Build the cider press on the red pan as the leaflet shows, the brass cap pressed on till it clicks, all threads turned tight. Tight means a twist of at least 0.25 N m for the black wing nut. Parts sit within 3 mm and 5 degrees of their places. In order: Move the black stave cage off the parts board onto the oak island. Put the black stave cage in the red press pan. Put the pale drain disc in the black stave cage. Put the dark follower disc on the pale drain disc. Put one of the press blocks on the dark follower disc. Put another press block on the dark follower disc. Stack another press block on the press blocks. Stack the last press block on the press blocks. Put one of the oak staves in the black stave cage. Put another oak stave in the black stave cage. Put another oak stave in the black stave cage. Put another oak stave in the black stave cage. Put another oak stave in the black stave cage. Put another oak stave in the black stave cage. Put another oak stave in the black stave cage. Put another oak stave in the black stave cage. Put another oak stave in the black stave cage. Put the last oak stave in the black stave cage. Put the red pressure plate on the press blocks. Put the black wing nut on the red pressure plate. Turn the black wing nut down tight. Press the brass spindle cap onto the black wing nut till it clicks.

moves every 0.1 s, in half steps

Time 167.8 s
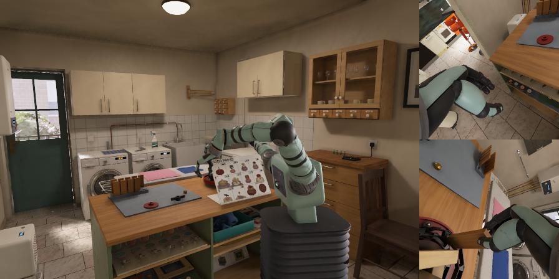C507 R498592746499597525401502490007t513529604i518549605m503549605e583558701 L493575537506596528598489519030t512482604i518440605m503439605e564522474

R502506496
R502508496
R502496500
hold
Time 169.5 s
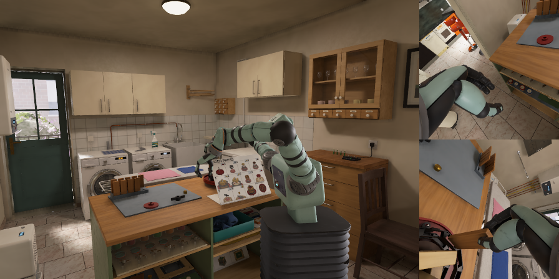C507 R498591746499597524401502489007t513529604i518549605m503549605e582558701 L493575537506596528598489519030t512482604i518440605m503439605e564522474

R499504496500496500500
R500506496
R502506496
R504506499
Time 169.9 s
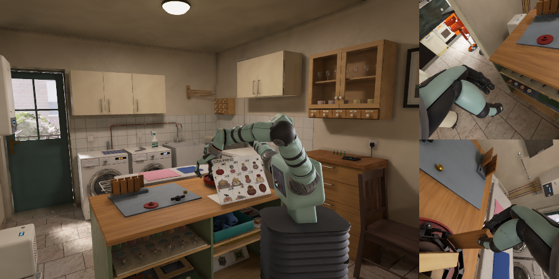C507 R497594745499597524401502487007t513529604i518549605m503549605e582559701 L493575537506596528598489519030t512482604i518440605m503439605e564522474

R504506499
hold
hold
R502514498500500502500
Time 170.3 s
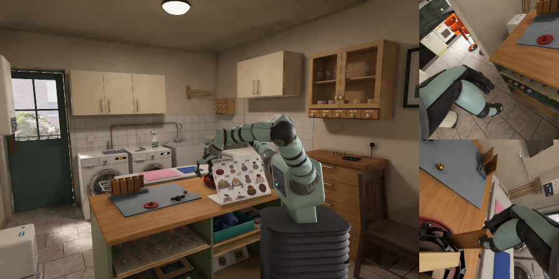C507 R497595746499597524401502487007t513529604i518549605m503549605e582559701 L493575537506596528598489519030t512482604i518440605m503439605e564522474

R504534500498500504500
R506544501498500504500
R504546499
R504540497
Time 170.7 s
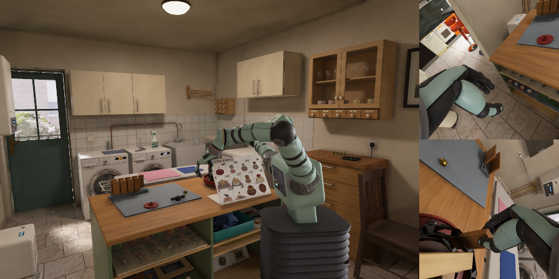C507 R498606746497597523401500488007t513529604i518549605m503549605e583560702 L493575537506596528598489519030t512482604i518440605m503439605e564522474

R502530496
R502522498
R502516498
R502518498
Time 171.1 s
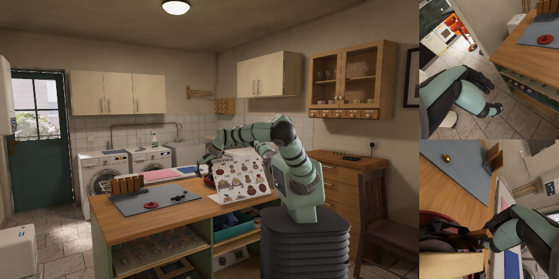C507 R498612746497597523401500488007t513529604i518549605m503549605e583561702 L493575537506596528598489519030t512482604i518440605m503439605e564522474

R502520496
R502510496
R502500498
hold
